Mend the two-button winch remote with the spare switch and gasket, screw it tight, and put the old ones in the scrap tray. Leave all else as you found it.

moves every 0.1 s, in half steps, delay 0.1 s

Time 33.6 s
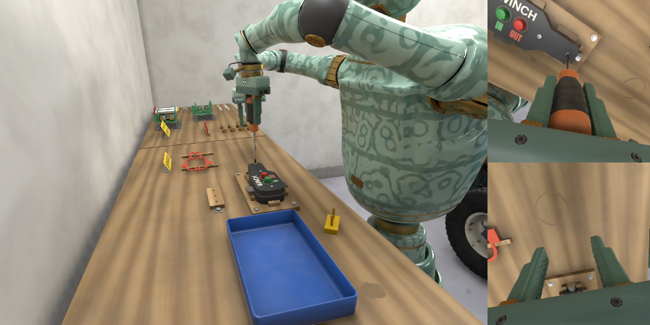C520 R503559503500600500598500520050e541506564 L507544457500600500452500588029e537485391

L502496498500596500500
L502500498500614500500
L502500498500616500500
L504500499498618500500
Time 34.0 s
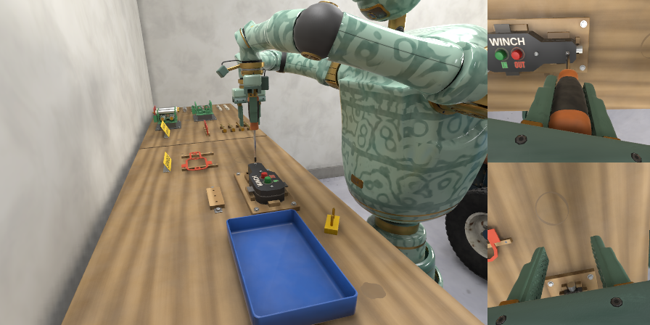C520 R503559503500600500598500520050e541506564 L507544457500600501526499597029e534493389

L504500499498618500500e485552503
L504500499500618500500
L501500496500616500500
L501500496500616500500
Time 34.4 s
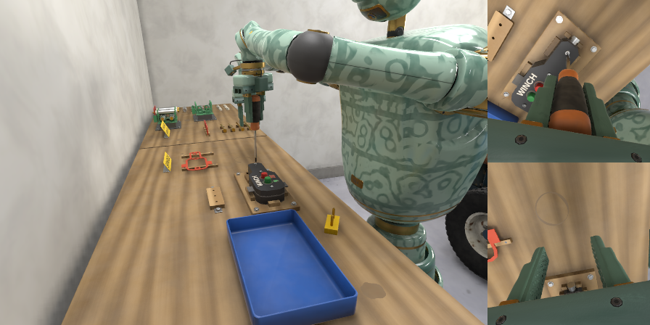C520 R503559503500600500598500520050e541506564 L507544456500600500590500543029e532503389

L502500498500618498500
L502500498500618498500
L500500498500616500500e499524506
L500500498500616500500e500506502
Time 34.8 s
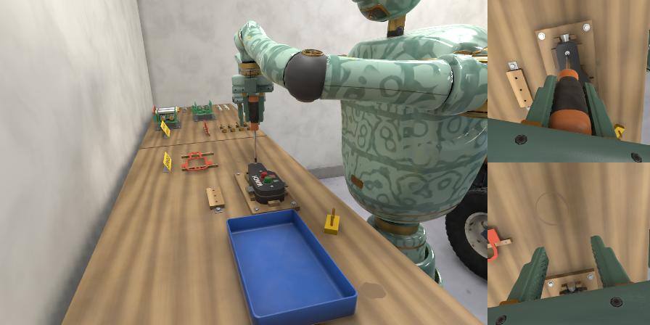C520 R503559503500600500598500520050e541506564 L507544456500600501591500459029e531510390

L500500498500616500500e500498500
L500500500500616500500e500498500
L500498500500618500500e500496502
L500498500500618500500e500500500
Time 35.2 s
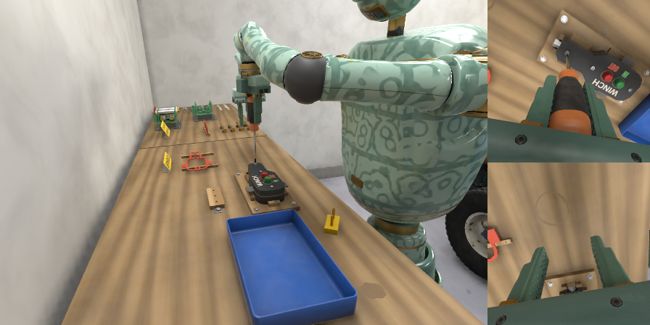C520 R503559503500600500598500520050e541506564 L507544456500600500529500404029e531510390

L498498500500618500500e500498500
L498498500500616500500e500500502
L500498500500616500500e500500502
L500498502500618498500e502502502
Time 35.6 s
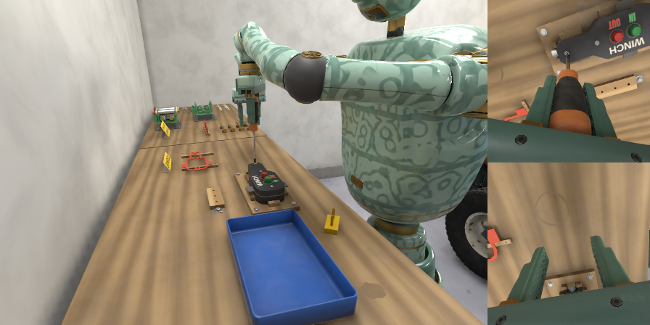C520 R503559503500600500598500520050e541506564 L506544456499600500447499415029e531510391

L500498502500610498500e502496500
L500500500500570500500
L500504500500526500500
L502508500
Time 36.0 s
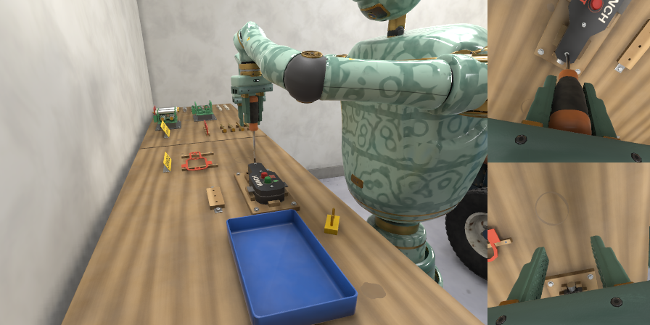C520 R503559503500600500598500520050e541506564 L506544456500600500411499454029e531510391

L502510500500500500500
hold
hold
L500502498500500500500
hold
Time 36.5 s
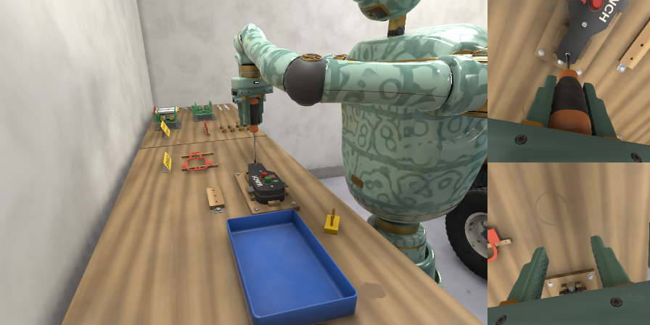C520 R503559503500600500598500520050e541506564 L506545456500600500411500454029e531511391

L500502498500492500500
L500502498500452500500
L502502498500406500500
L502502498498384502500
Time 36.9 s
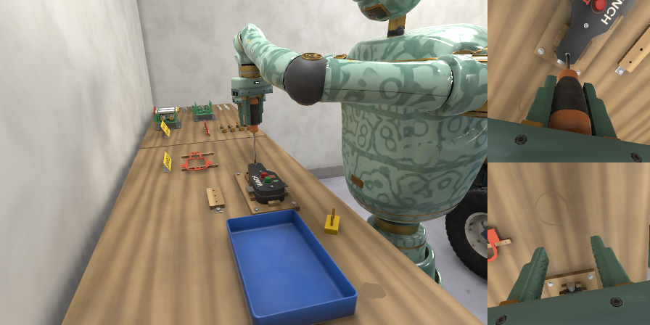C520 R503559503500600500598500520050e541506564 L506545456500600501424500435029e531508389

L502502498498380502500
L502502498498380500500
L502500498500380500500
L502500498500380502500
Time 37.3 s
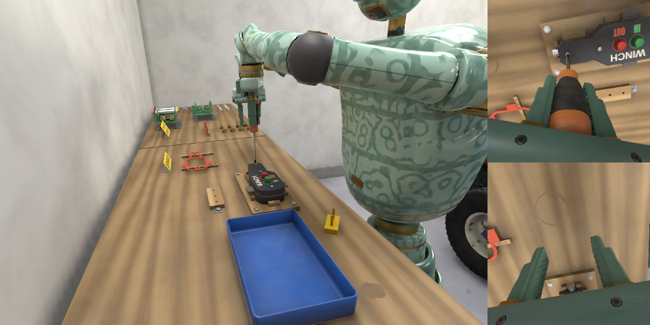C520 R503559503500600500598500520050e541506564 L507546456500600501501501400029e533498388

L504500501498380502500
L504500501498382500500e518448510
L502500500498382500500
L502500500500382500500e514466509
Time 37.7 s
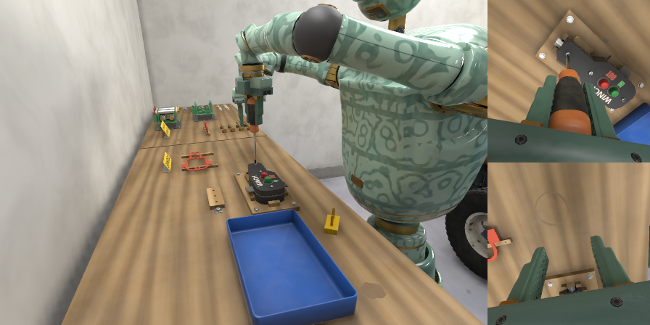C520 R503559503500600500598500520050e541506564 L507546456500600500578500437029e536487389

L504500503500382500500e504488509
L502500502498380500500e501500506
L502500502500380500500e499502504
L502500502500380500500e499502504
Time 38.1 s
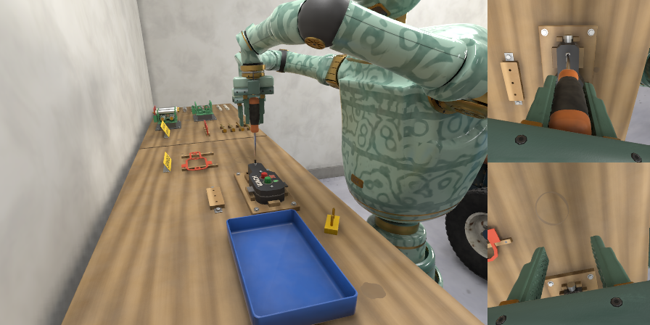C520 R503559503500600500598500520050e541506564 L507546456500600500598500519029e537486390

L502500502500382500500e500504500
L500500502500382500500e500504498
L500500500502380500500e496506501
L500500500502380500500e498502502
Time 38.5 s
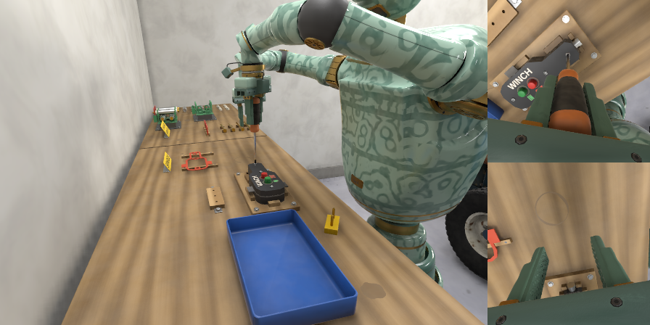C520 R503559503500600500598500520050e541506564 L507546457499600499548501587029e537486391

L500500500502380500500e498502502
L500500502502380500500e498504500
L500498502502390500500e502496502
L500492500502438500500
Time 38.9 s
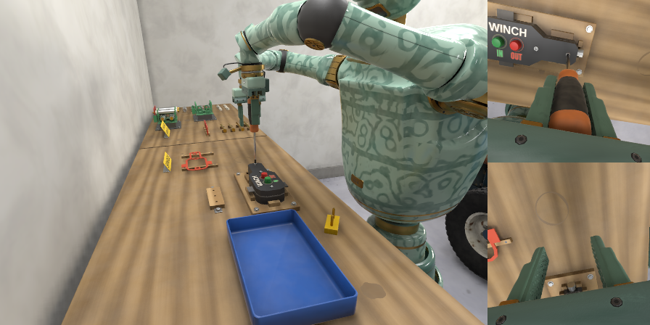C520 R503559503500600500598500520050e541506564 L507546457500600499464500593029e537486391

L502486500502494500500
L502488500500554500500
L502496500500596500500
L502500498500614500500
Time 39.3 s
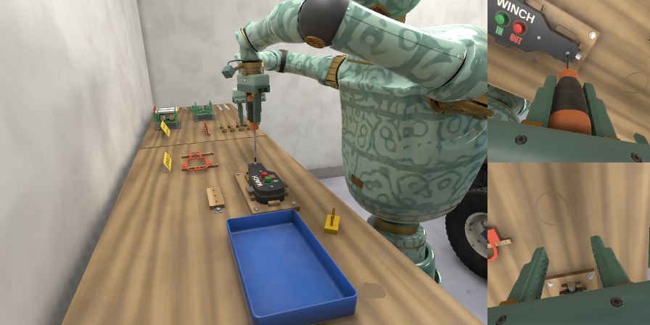C520 R503559503500600500598500520050e541506564 L507544457500600500473500596029e536488390

L502500498498618500500
L502500498498618500500
L504500499500616498500
L503500496500616498500
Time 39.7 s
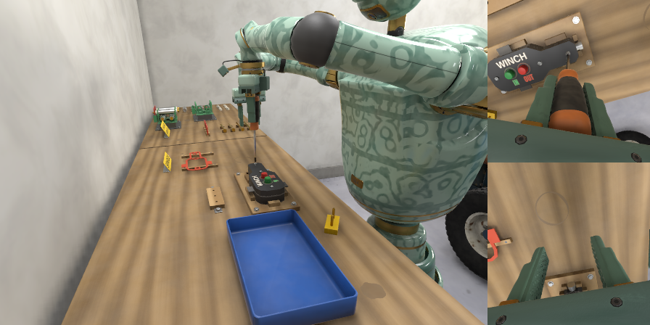C520 R503559503500600500598500520050e541506564 L507544457500600500555500583029e533498389

L503500496500618500500
L502500498498618500500
L502500498498618500500
L500500498500616500500
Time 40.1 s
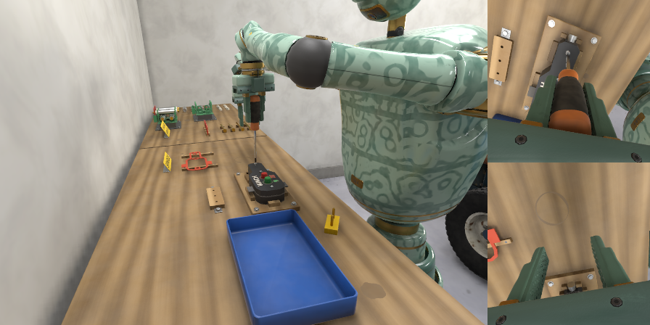C520 R503559503500600500598500520050e541506564 L507544456500600500599500512029e531506390

L500500498500616500500e497528505
L500500498500618500500e499512504
L500498500500618500500e500500500
L500498500500616498500e500500500
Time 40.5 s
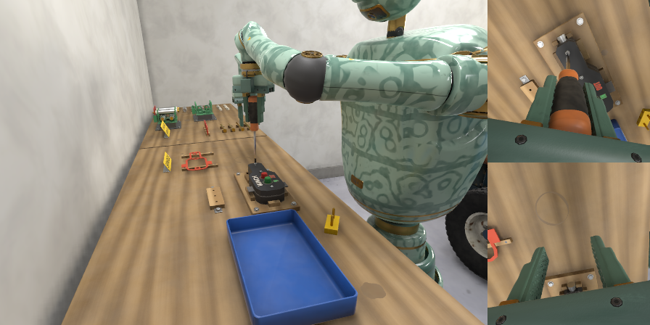C520 R503559503500600500598500520050e541506564 L507544456500600500574500432029e531510390

L498500498500616498500e500500500
L498498500500618500500e500500500
L500498500500618500500e500500500
L500498500500618500500e500502502
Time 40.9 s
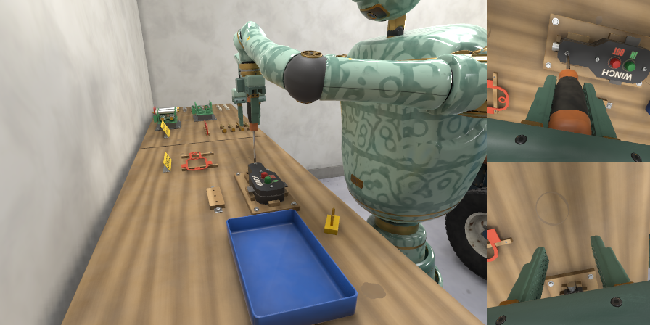C520 R503559503500600500598500520050e541506564 L507544456500600500497500400029e531510391

L498498500500616498500e502500502
L500498502500618498500e502498502
L502500502500610500500e500496500
L500502500500570500500
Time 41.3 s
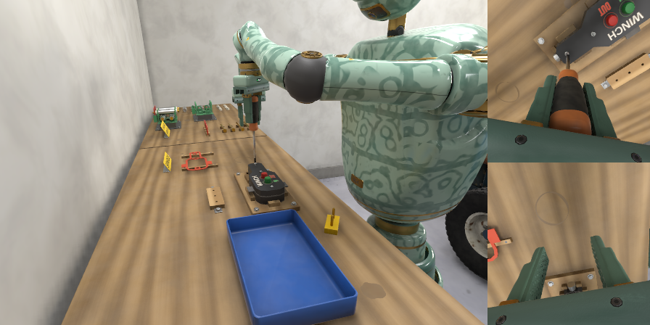C520 R503559503500600500598500520050e541506564 L506544456500600500422500437029e531510391

L500502500
L502506500500504500500
L502508500
L500506498
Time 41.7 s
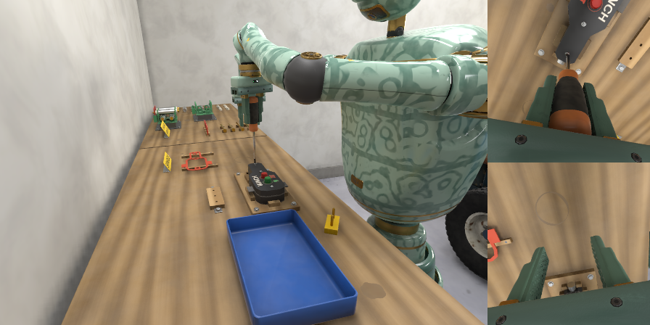C520 R503559503500600500598500520050e541506564 L506545456500600500411500454029e531511391

L500504498500500500500
hold
hold
L502504498500450500500
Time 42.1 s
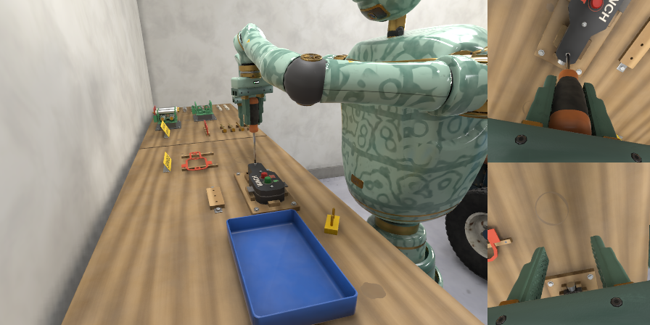C520 R503559503500600500598500520050e541506564 L506545456500600500411500454029e531511391

L502502498500402500500
L502502498500382500500
L502502498498380500500
L502502500498380500500
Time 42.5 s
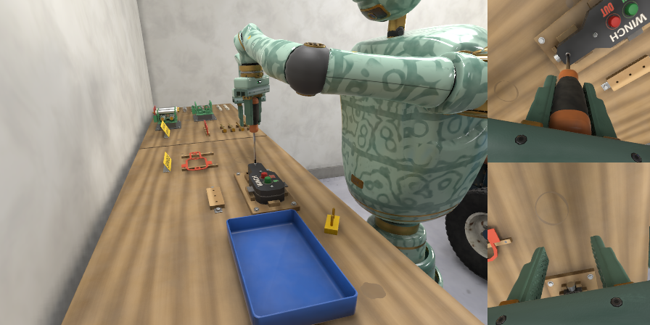C520 R503559503500600500598500520050e541506564 L506545456500600501458500409029e532503388

L504500501498380502500
L504500501500380502500
L502500500500380500500
L502500500500380500500
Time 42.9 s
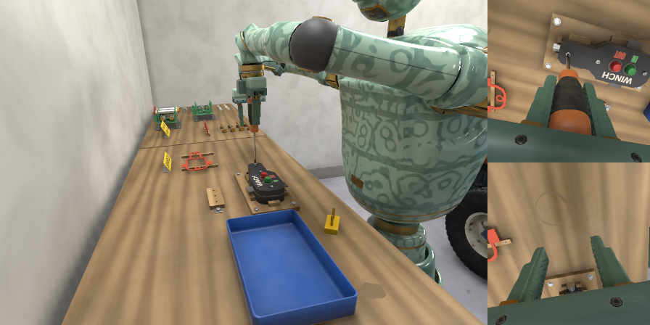C520 R503559503500600500598500520050e541506564 L507546456500600500543500410029e534493388

L502500502500380500500
L502500502500382502500
L502500502500382500500e508480510
L502500502500382500500e500500502
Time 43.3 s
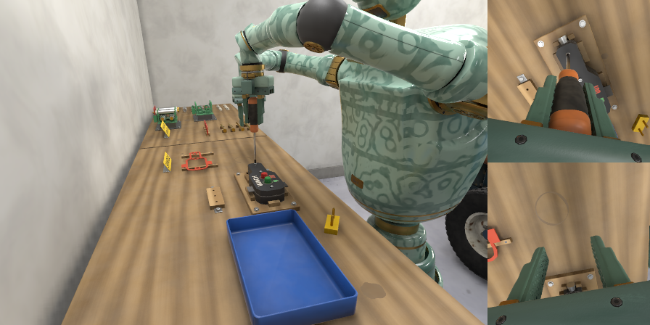C520 R503559503500600500598500520050e541506564 L507546456500600500597500476029e537485390

L502500502500380500500e498506500
L500500500502380500500e496506501
L500500500502380500500e496506501
L500500502500380500500e497506504
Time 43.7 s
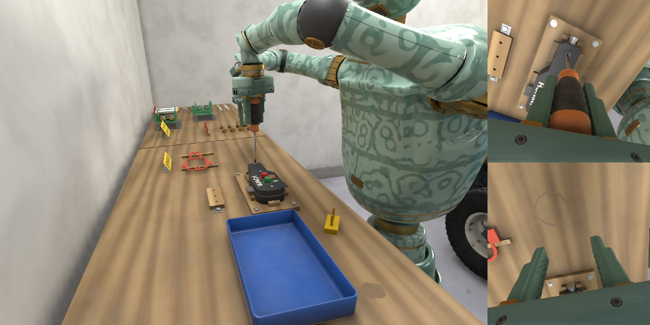C520 R503559503500600500598500520050e541506564 L507546457500600500581500559029e537486390

L500500502500382500500e497506504
L500500500502382500500e498502498
L500500500502380502500e500498498
L500500500502380500500e498502498
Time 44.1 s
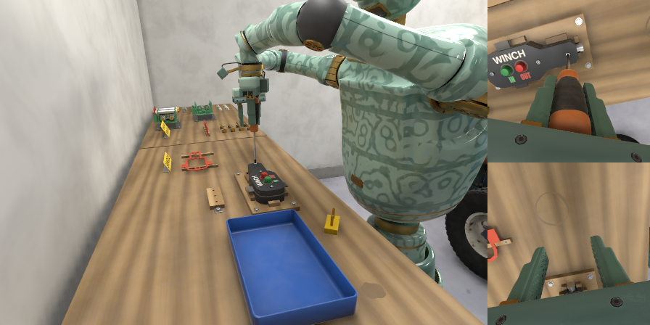C520 R503559503500600500598500520050e541506564 L507546457500600500506500600029e537486391

L498498500500390500500e504494501
L500492500502438500500
L502486500502494500500
L502488500500554500500
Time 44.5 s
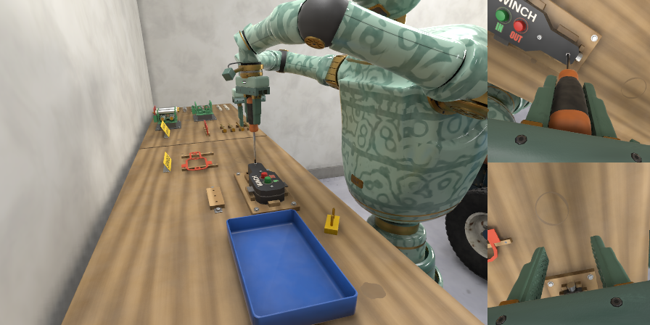C520 R503559503500600500598500520050e541506564 L506545457500600500449500586029e537485391

L502496500500596500500
L502500500500614500500
L502500498500618500500
L502500498500618500500
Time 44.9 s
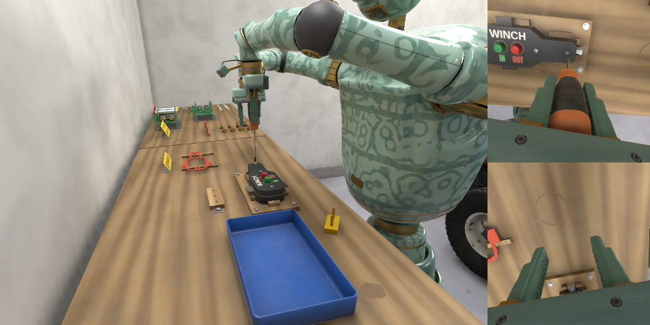C520 R503559503500600500598500520050e541506564 L507544457500600500515500599029e534493389

L502500498500618500500
L502500498498616500500e489548504
L504500499498616500500
L502500498500618500500
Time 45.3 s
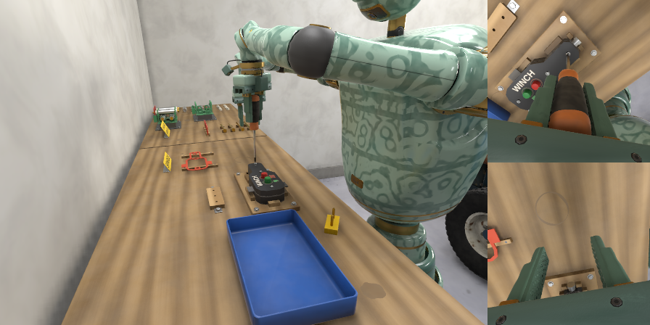C520 R503559503500600500598500520050e541506564 L507544457500600500585500553029e532503390

L502500498500618500500
L502500498500618500500
L502500498498616500500e499518506
L500500498498616500500e499504504
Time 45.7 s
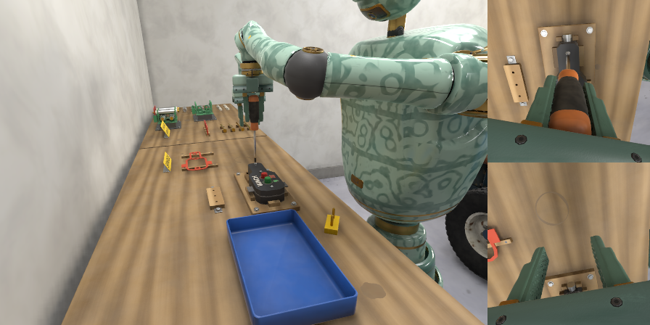C520 R503559503500600500598500520050e541506564 L507544456500600500595500469029e531510391

L500498498500616500500e500498500
L500498500500618498500e500502500
L500498500500618498500e500500500
L500500500500618498500e500502500
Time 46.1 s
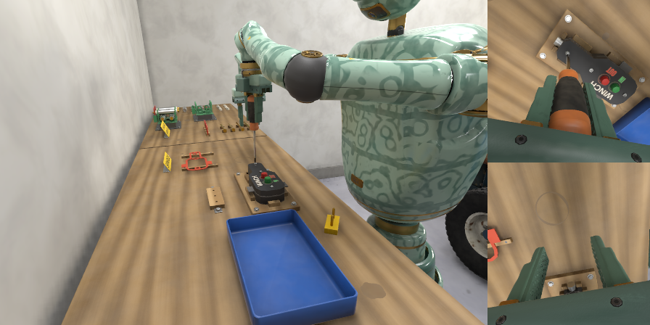C520 R503559503500600500598500520050e541506564 L507544456500600500539500408029e531510391

L498498498500616500500e500498498
L500498498500618500500e500496498
L500498500500618500500e500498500
L500498502500618498500e500502502
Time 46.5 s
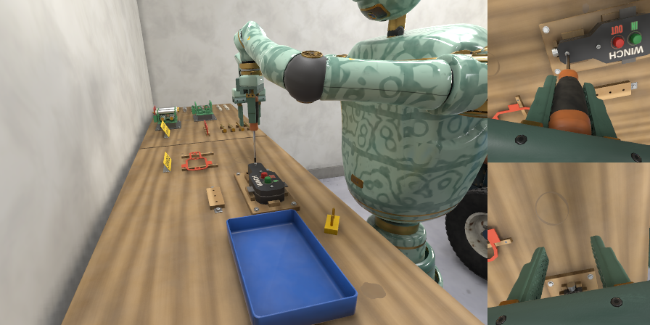C520 R503559503500600500598500520050e541506564 L507544456500600500455499410029e531510391

L500500502500610498500e499500504
L500500500500570500500
L500502498500526500500
L502506498
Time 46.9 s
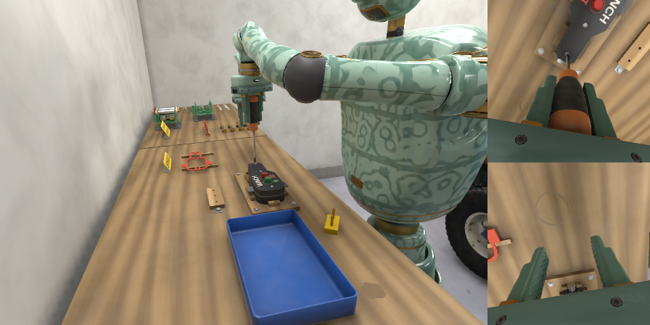C520 R503559503500600500598500520050e541506564 L506544456500600500411499454029e531510391

L500510500
hold
hold
L502504498500452500500
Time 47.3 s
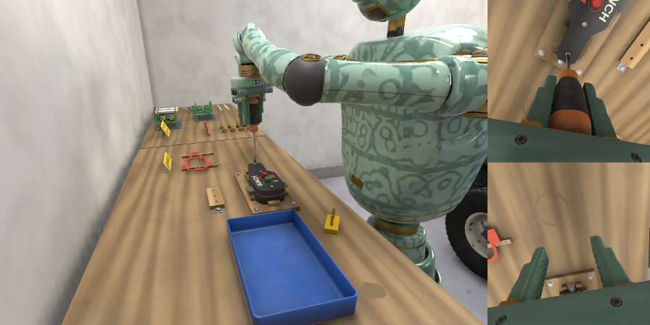C520 R503559503500600500598500520050e541506564 L506545456500600500411500454029e531511391

L502504498500402502500
L502502498500382502500
L502502500500380500500
L502502500500378500500
